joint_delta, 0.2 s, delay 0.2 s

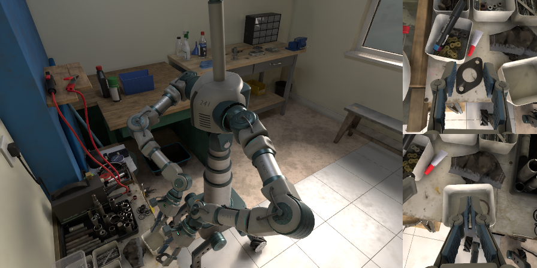R joints 81 -16 -116 88 -148 78 -71, 425 210 83, 66 17 -73, 25 -97 0, 1. L joints 74 76 -115 130 -3 -53 98, 432 329 85, 72 0 -69, 1 -100 0, 39. Torso joints 279. Base. Camera 512 778 924, -38 -73 -57, -88 47 -1

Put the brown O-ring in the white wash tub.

R498501498494499494499499 L500500500500500500500491
